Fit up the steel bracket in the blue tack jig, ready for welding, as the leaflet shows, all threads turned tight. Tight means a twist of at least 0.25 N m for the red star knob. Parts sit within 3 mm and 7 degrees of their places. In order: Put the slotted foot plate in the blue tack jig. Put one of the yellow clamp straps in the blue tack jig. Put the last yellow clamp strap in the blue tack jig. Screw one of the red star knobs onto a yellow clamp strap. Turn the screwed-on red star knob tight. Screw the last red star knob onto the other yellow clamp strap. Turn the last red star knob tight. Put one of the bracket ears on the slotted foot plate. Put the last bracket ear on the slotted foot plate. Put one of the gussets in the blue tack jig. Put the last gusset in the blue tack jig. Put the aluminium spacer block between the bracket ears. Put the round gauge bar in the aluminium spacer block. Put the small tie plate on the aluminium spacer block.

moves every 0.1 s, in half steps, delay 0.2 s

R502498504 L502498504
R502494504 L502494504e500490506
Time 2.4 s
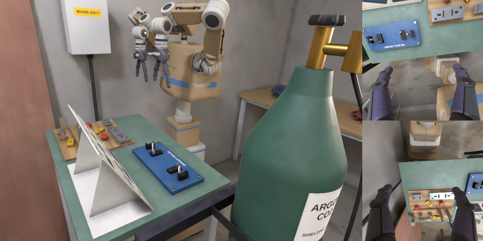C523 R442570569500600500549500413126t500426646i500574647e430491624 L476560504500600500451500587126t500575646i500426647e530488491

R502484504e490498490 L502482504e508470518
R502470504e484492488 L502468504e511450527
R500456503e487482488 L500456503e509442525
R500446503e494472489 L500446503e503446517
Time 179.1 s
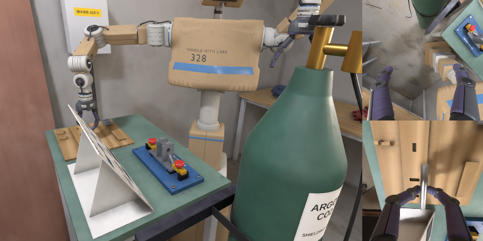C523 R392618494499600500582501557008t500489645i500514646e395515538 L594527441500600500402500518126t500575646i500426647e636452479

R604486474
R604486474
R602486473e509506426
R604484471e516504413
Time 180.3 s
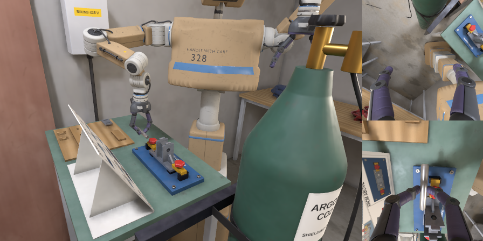C523 R458611475500600500582500557008t500489645i500514646e411518489 L594527441500600500402500518126t500575646i500426647e636451479

R539518490e537514472
R513520498
R500512503
hold
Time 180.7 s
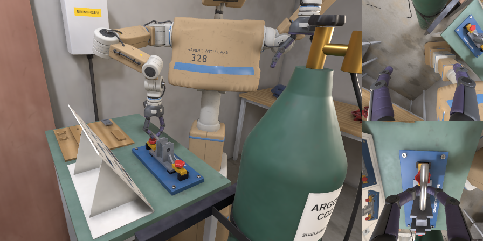C523 R471614472500600500582500557008t500489645i500514646e425518476 L594527441500600500402500518126t500575646i500426647e637452480

hold
hold
hold
hold
R499498501
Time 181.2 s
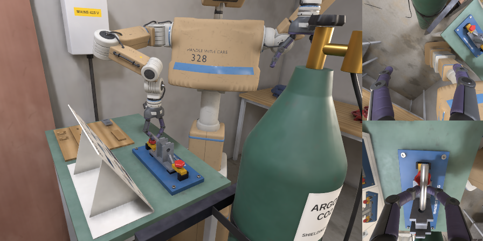C523 R471615472500600500582500557008t500489645i500514646e425520476 L594527441500600500402500518126t500575646i500426647e637452480

R499500501
hold
hold
R500496503
hold
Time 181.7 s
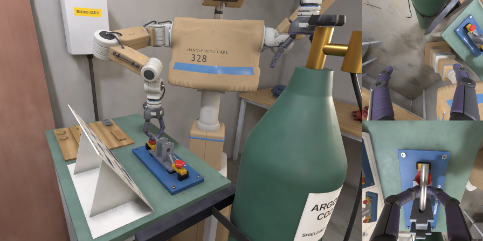C523 R471616472500600500582500557008t500489645i500514646e425520476 L594527441500600500402500518126t500575646i500426647e637452480

R500498500
R503498494
R507498490
R511498488500498500500
R512498487
R512496487
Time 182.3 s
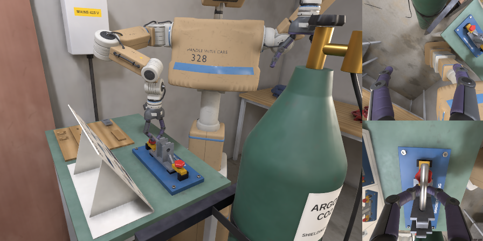C523 R472616470500600500582500557008t500489645i500514646e425520475 L594527441500600500402500518126t500575646i500426647e637452480

R514496483
R516496477
R518496475
R516496480t500526485i500459473
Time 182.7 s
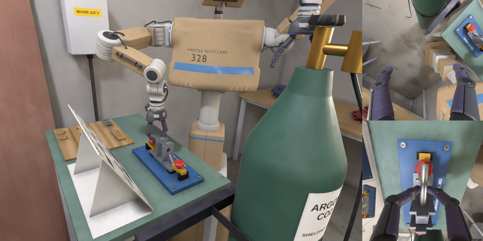C523 R474616466500600500582500558008t500489645i500514646e428520473 L594527441500600500402500518126t500575646i500426647e637452480

R511496488
hold
hold
R500498503
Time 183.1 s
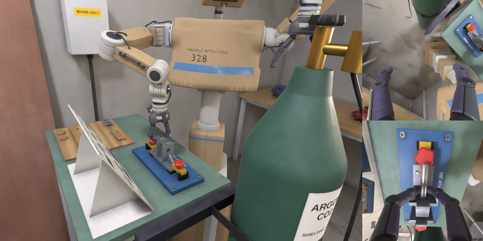C523 R477616462500600500582500558008t500489645i500514646e432520471 L594527441500600500402500518126t500575646i500426647e637452480

hold
Rt500514493i500477489
R502498504t500499500i500499500
Rt500498500i500502500
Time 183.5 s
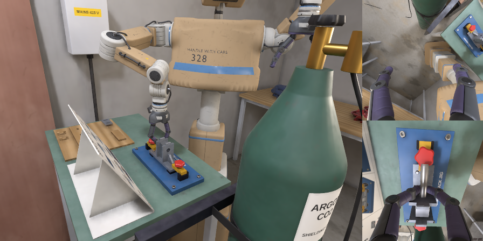C523 R477616462500600500582500558008t500489645i500514646e432520471 L594527441500600500402500518126t500575646i500426647e637452480

R500498506t500497500i500504500
R495498511t500492500i500507500
R488498519t500491500
R477498536t500494500i500503500
